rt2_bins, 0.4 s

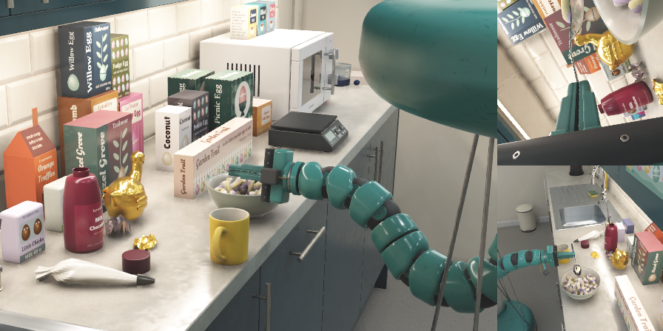R 678 189 141, 76 65 -2, -16 16 -97, 2. Camera -813 869 642, 86 -41 -29, -43 -90 2

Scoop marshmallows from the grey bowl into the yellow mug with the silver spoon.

0 126 128 142 170 169 133 254
